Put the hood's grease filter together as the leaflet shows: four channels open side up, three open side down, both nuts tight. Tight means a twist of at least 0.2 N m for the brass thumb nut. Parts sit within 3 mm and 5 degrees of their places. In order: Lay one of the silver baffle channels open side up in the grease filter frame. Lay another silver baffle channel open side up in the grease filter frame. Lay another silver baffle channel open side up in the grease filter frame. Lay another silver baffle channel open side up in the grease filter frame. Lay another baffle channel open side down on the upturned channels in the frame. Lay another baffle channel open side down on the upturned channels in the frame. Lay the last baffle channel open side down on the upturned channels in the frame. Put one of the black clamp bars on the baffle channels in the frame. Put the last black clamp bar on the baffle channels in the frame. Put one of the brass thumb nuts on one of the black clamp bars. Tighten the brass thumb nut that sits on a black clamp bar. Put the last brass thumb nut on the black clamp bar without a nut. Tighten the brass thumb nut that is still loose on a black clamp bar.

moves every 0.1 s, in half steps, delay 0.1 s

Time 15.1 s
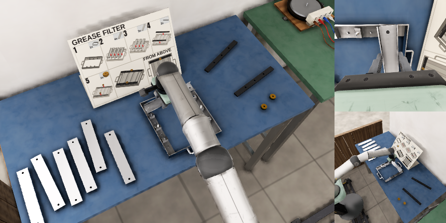C560 R503764417493599513450485585039e539694324

R501504512502508500500
R501502506502504500500
hold
hold
hold
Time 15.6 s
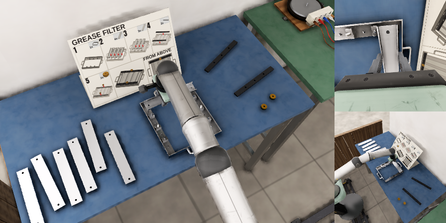C560 R503764419493599514455484588039e539699326

R500498500
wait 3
R498514500500500498500
R496528498
R496536498
R500536498
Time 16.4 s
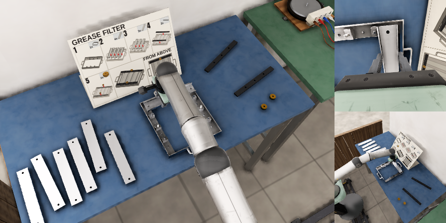C560 R503767419494599514455485588039e538701326

R500530500
R500520500
R500514500
R500514500
R500510500
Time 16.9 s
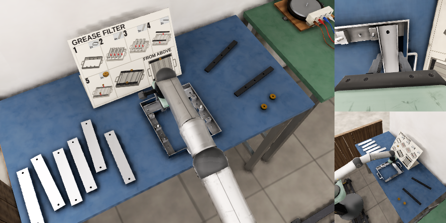C560 R503775419494599514455485588039e538703327

hold
R500500500
hold
R500500500500500500514
R500500500500500500508
hold
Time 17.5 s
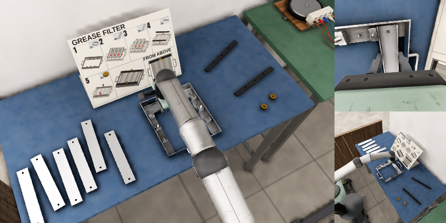C560 R503776419493599514454485588052e537703327

hold
R500498500
R500484500
R500466498500498500500
R495442488500492498500
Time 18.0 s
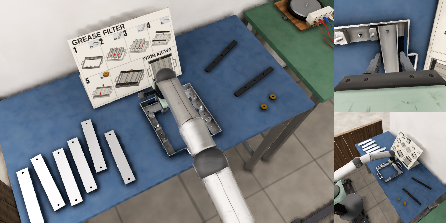C560 R503774419494599514454485588047e538703327

R489430473500484498500
R476450442498466498500
R467482411496450496500
R464500399494442497500
R462500397494442497500
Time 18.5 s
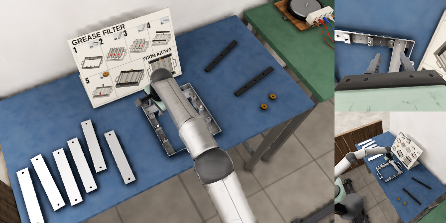C560 R497762404492599510430487570047e536686318

R464500399495442494500
R462500397497442494500
R464498399497442494500
R466500399495442494500
R464500399497442494500
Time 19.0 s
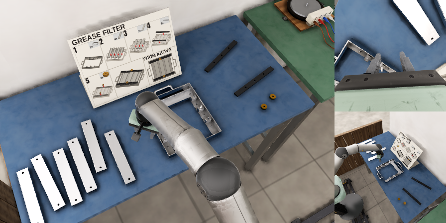C560 R487762376493600503403493522047e535669305

R464500401499442492500
R464500401499442492500
R466506403499444494500
R472522416500454496500
R475536434500466496500
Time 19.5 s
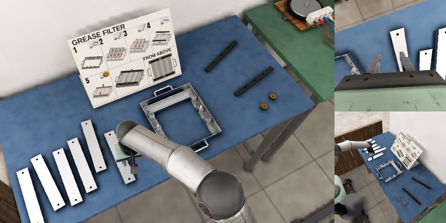C560 R477763349499600500405499468047e534661294

R484536459500482498500
R492526479500494500500
R497516492
R498510498
hold
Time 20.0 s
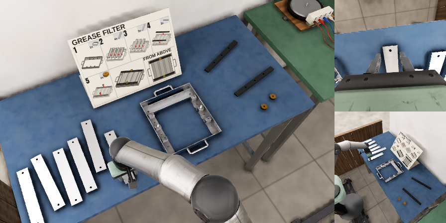C560 R474771341500600500410500457047e531661292

hold
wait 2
R502510498500498500500
R502522496
R500526498
R500524500
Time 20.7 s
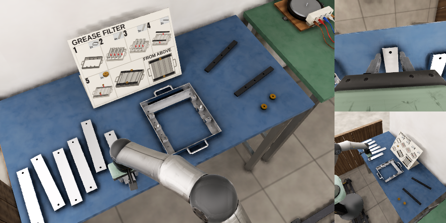C560 R474773340500600500410500456047e530662292

R500518500
R500510500500500500492
hold
R500498500
R500484500502500500500
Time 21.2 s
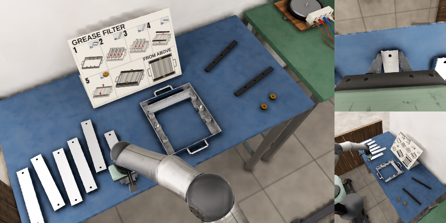C560 R474777340500600500410500456040e529664293

R498464504506500501500
R495436511517500508500
R490412519527500513500
R490396521534500517500
R488394523534500519500
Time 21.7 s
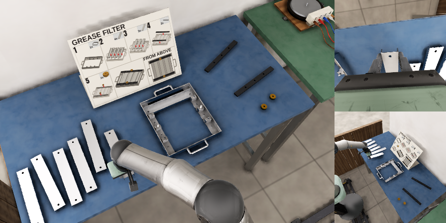C560 R473764343495599512410500456040e533656286

R488394523534500517500
R490400521534500515500
R491424515525500512500
R495452511515500509500
R497478506508500503500
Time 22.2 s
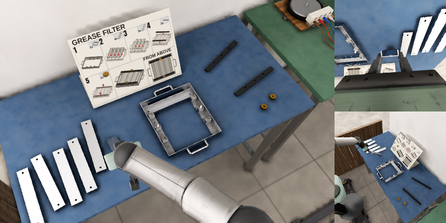C560 R470737348480589540410500456040e543645271

hold
hold
hold
R500486500492500497497
R502468500483500492508
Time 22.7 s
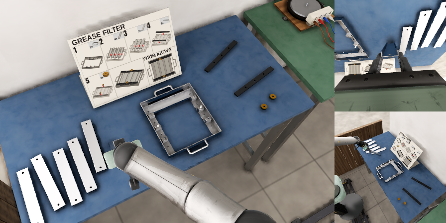C560 R470735349479587544410500456040e543644269

R506448501470500485500
R512440501460500480500
R524456502451498477500
R539482504447498475500
R547498507447498475500
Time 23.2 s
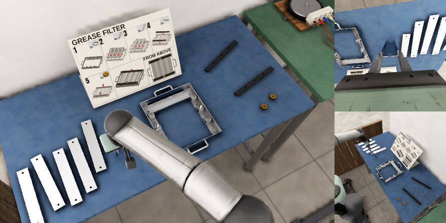C560 R473723349493599515410501455040e542648279

R551504507447498473500
R551506509449498473500
R546512518451498475500
R518534540470500485500
R486556564494500497500
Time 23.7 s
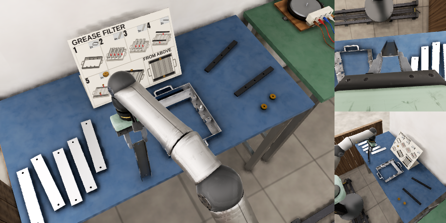C560 R486723352517593468411500454040e533666301

R467566576513500505500
R460568582525500512500
R456574583532500517500
R459580578532500517500
R464590568527500513500
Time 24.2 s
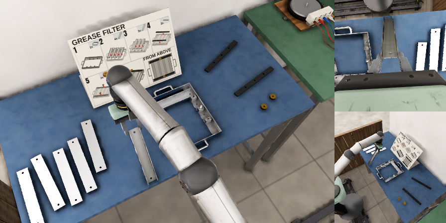C560 R478740371512597477411500454040e526688313

R469594557521500512500
R474592545517500508500
R481590534513500507500
R486582523511500505500
R493570515511500505500
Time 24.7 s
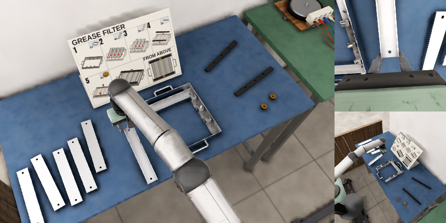C560 R471764385503600495411500454040e524699317

R497550508
R498530504504500502500
R498520502
R498514500502500502515
R500510500500500500509
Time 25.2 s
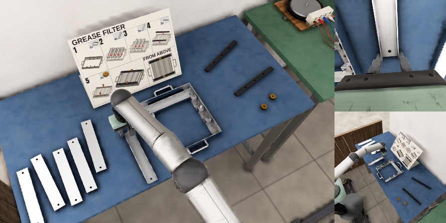C560 R470777388500600500411500454040e523701317

R500502500500500500500
hold
R502500498
R507500489
R513498473
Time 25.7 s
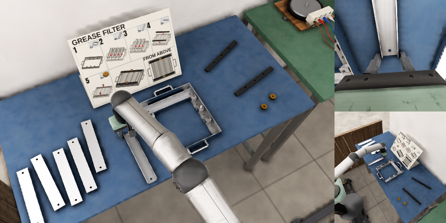C560 R470778387500600500411500454049e523701317

R527498447
R537500428
R546498415
R548498413
R546498415
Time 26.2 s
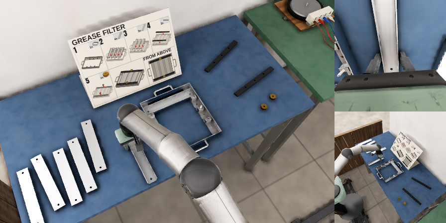C560 R477778372500600500411500453049e528679308

R542500419
R532500439
R520500462
R510500483
hold
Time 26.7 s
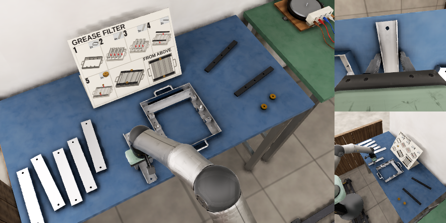C560 R487778354500600500411500453049e533664298

hold
hold
R500500500500500500460
R500500500500500500460
R500500500500500500461
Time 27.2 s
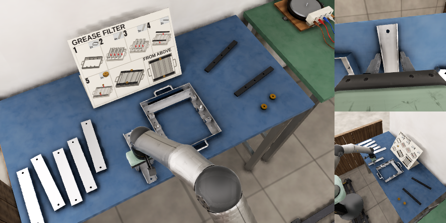C560 R488777353500600500411500454039e534664298

hold
R500492500
R500478500500502500500
R501456506500508500500
R505432512500516500500
R513432533500532500500
